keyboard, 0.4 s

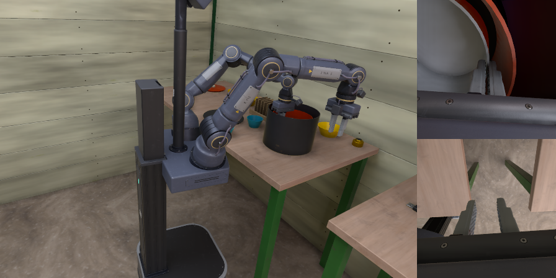R 526 434 1014, 0 100 0, 55 0 -83, 30. L 398 552 1346, -5 100 -1, -88 -5 -47, 3. Base. Camera 681, 3 44 90, 100 -6 0

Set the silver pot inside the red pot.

L> f2 z15
